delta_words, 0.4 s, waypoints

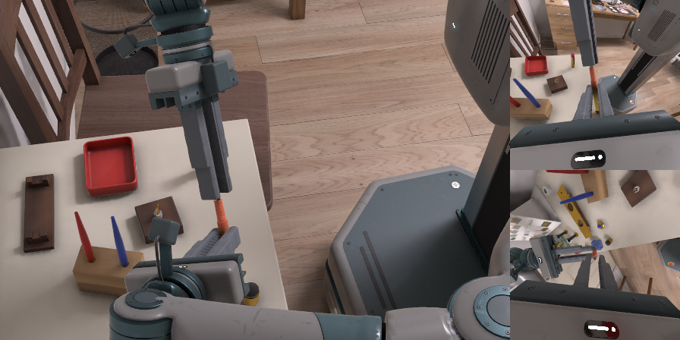R -50 779 580, 18 77 -61, 50 46 73, 18. L -39 829 533, 26 56 79, 95 -30 -10, 13. Base. Camera 1787, 0 79 62, 100 0 0

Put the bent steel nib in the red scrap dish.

R down 3 near 2 ccw 1 close 18 L right 0 close 13 B500500500
